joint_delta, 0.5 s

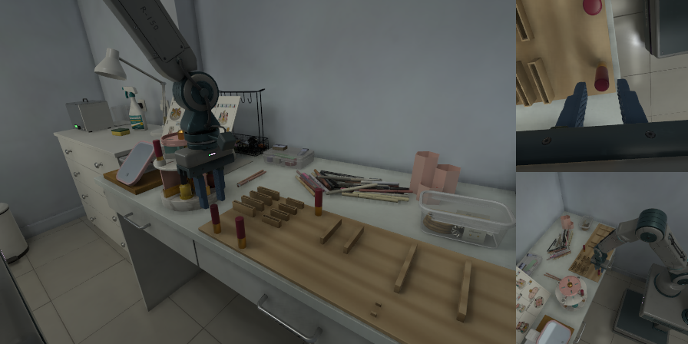R joints -21 36 -21 120 26 28 -104, 491 24 95, 1 0 -100, -99 11 -1, 34. Torso joints 513. Base. Camera 177 -368 349, 72 59 -37, 61 -79 -7

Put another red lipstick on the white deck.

R528538534497518460483500
